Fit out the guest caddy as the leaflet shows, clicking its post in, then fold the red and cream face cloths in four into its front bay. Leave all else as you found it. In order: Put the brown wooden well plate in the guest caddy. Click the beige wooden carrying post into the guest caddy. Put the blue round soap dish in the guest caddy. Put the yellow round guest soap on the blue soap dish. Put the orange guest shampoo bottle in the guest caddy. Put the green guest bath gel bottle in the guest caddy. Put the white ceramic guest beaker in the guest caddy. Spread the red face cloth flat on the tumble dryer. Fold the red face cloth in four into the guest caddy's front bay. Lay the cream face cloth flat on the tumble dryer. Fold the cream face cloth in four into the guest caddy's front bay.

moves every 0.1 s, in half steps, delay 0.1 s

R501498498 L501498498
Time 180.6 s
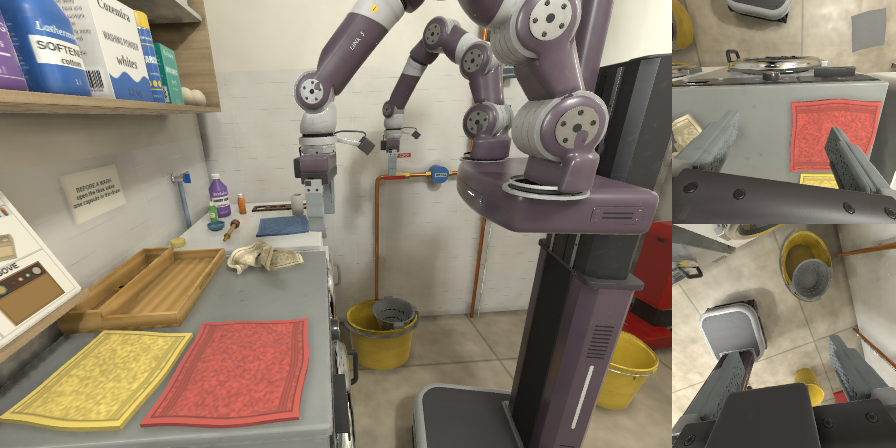C519 R554553546500600500517500599094e582445509 L491546392500600500484500401094e544444387

L502498497500496500500
L505500496503490500500
L509500492506470499500
L514500485510448497486
L517500481510436497500
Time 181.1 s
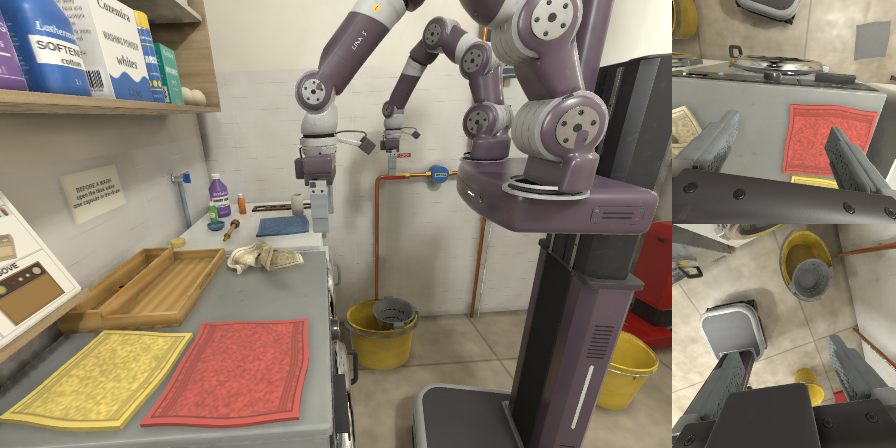C519 R554553546500600500517500599094e582445509 L492546391500600503499503400094e544444386

L519500482510434497473
L516500482511436498500
L516500482512438497487
L515500484512438497500
L515500484511438496491
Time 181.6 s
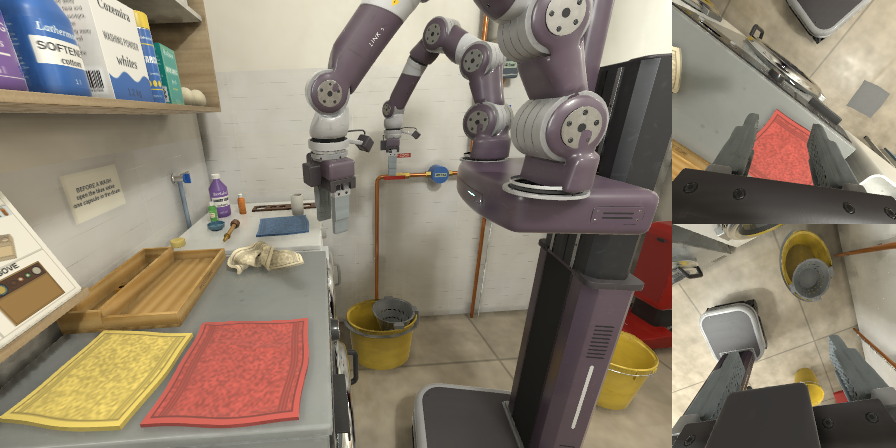C519 R554553546500600500517500599094e582445509 L496546386498599514558513420054e547442380

L515500484510436497500
L515500484510438497500
L516500482510438497500
L515500481510438497500
L515500481510438497500
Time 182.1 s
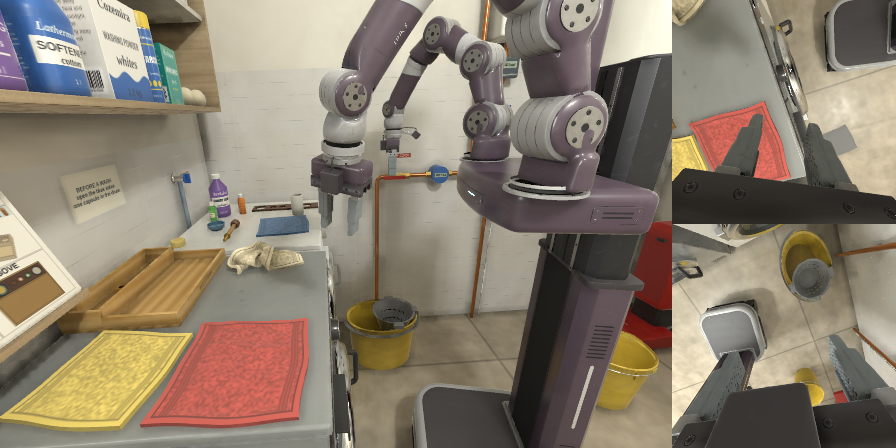C519 R554553546500600500517500599094e582445509 L499547382491598519591516461045e550441378

L513500483511438498500
L513500483511438498500
L515500481511438496500
L515500481511438496500
L513500480510438497500
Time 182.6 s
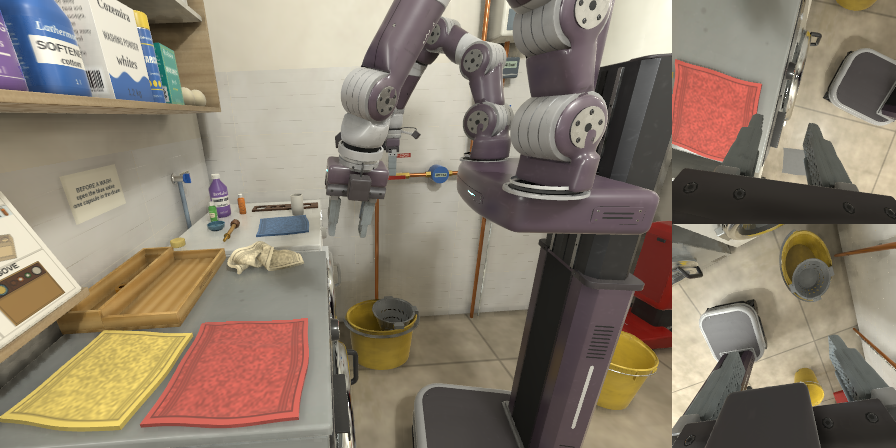C519 R554553546500600500517500599094e581445509 L502547378482596522597514517045e555439375

L513500480510440497500
L516500479510438497500
L515500481510438497500
L516500479510438497500
L516500479510434497500
